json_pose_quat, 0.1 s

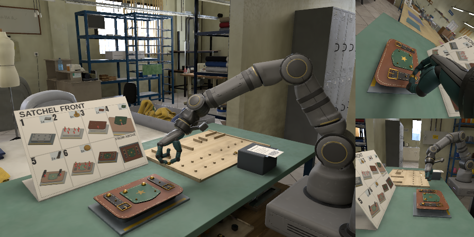R 438 338 98, -13 14 -98, 47 88 6, 4, tips 15 26 90, 16 48 92, 6 37 55. Base. Camera -171 876 450, 70 -67 -24, -69 -72 -1
{"arm": {"position": [0.438, 0.338, 0.098], "rotation": [0.081, -0.241, -0.966, -0.053], "gripper": 0.004, "thumb": [0.015, 0.026, 0.090], "index": [0.016, 0.048, 0.092], "middle": [0.006, 0.037, 0.055]}, "base": [0.000, 0.000, 0.000]}

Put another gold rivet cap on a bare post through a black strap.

{"arm": {"position": [0.443, 0.404, 0.098], "rotation": [0.076, -0.279, -0.956, -0.060], "gripper": 0.000, "thumb": [0.015, 0.031, 0.088], "index": [0.016, 0.045, 0.090], "middle": [0.005, 0.037, 0.056]}}
